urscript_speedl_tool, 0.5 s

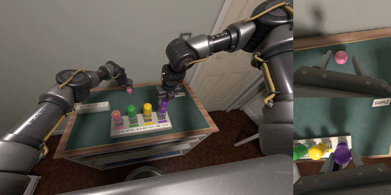R 99 430 354, -3 99 10, 96 0 30, 47. L -156 558 631, 11 86 49, 98 0 -22, 65. Base. Camera 642, 0 75 67, 100 0 0

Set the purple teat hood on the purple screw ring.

speedl(in_tool([-0.007, 0.000, 0.067, 0.00, 0.00, 0.00]), a=5) # right
rq_move(156) # right
speedl(in_tool([-0.032, 0.001, 0.057, 0.00, 0.00, 0.00]), a=5) # left
rq_move(105) # left
set_base([0.000, 0.000, 0.000])
